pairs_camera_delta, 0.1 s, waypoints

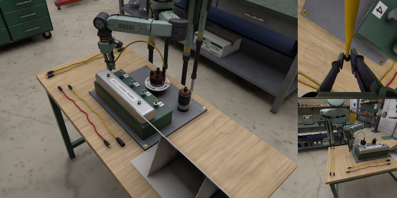R -199 -186 1349, 10 76 64, -32 63 -71, 18. Base. Camera 864, 1 -74 -67

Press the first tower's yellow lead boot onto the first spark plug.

position x=+50 y=-43 z=-26 rotation rx=-0.5 ry=+3.9 rz=-0.5 grip=-18 | base forward=+0 left=-1 turn_left=+0.0
